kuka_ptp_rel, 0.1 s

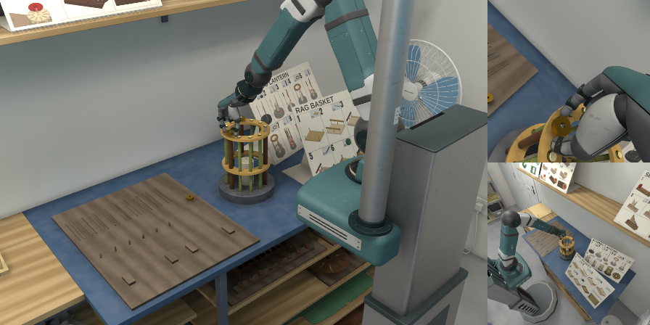R joints -2 21 121 0 0, 577 31 1097, 0 0 -100, 100 3 0, 17, tips 11 24 124, 19 67 126, 7 45 69. Torso joints 778. Base. Camera -541 906 1764, 67 -56 -48, -65 -76 -2

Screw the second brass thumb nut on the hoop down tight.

GRIP(7.2)
SET_thumb({thumb_x -2.2, thumb_y 2.4, thumb_z 0.1})
SET_index({index_x 2.3, index_y -2.8, index_z 0.1})
